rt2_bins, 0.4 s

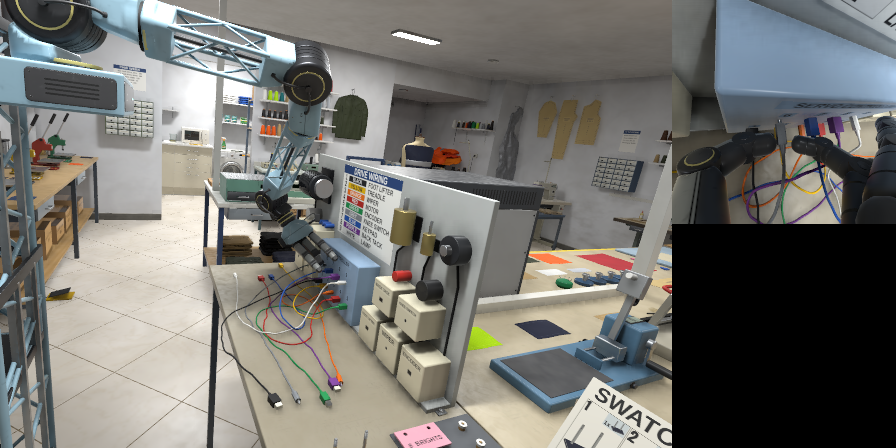R 723 108 124, 53 -42 -74, -18 -91 38, 17, tips 0 -21 158, 30 118 162, 0 19 160, -30 119 161. Base. Camera 230 -982 565, 43 87 -24, 90 -41 11

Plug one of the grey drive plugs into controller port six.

0 128 128 128 128 128 128 222 128 129 128 128 130 126 128 126 128 128 129 128 128 128 128
